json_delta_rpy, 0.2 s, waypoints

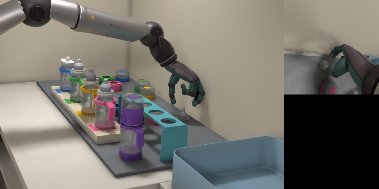R 826 -115 872, 0 0 -100, 88 -48 0, 50, tips 15 14 124, 24 79 125, 6 79 125, -10 40 66, -21 39 60. Base. Camera 102 -1340 1315, 41 87 -29, 91 -41 4

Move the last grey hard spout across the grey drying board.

{"arm": {"position": {"x": 0.6, "y": -1.1, "z": -23.8}, "rotation": {"roll": 0.0, "pitch": 0.3, "yaw": 0.3}, "grip": 0.42, "thumb": {"thumb_x": 0.0, "thumb_y": 5.0, "thumb_z": 0.0}, "index": {"index_x": 0.0, "index_y": -5.0, "index_z": 0.0}, "middle": {"middle_x": 0.0, "middle_y": -5.0, "middle_z": 0.0}, "ring": {"ring_x": -0.1, "ring_y": -0.7, "ring_z": -0.7}, "little": {"little_x": 0.2, "little_y": 0.2, "little_z": -1.0}}, "base": {"forward": -0.6, "left": 0.7, "turn_left": 0.0}}
